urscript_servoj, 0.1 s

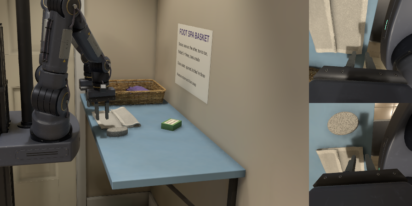R joints -63 22 -26 132 -12 39 134, 270 -58 50, 4 1 -100, -100 -6 -4, 29. L joints -9 5 13 142 -31 43 -40, 255 157 49, 3 0 -100, -100 -6 -3, 28. Torso joints 406. Base. Camera 49 -1615 538, 27 93 -26, 96 -27 4
servoj([-1.0961, 0.3793, -0.4574, 2.3108, -0.2153, 0.6748, 2.3348]) # right
rq_move(189) # right
servoj([-0.1575, 0.0945, 0.2313, 2.4733, -0.5356, 0.7544, -0.7001]) # left
rq_move(191) # left
set_torso([0.406])
set_base([0.000, 0.000, 0.0000])

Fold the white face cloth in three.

servoj([-1.0832, 0.4047, -0.4541, 2.3169, -0.2105, 0.6417, 2.3277]) # right
servoj([-0.1566, 0.1250, 0.2233, 2.4806, -0.5681, 0.7230, -0.6714]) # left
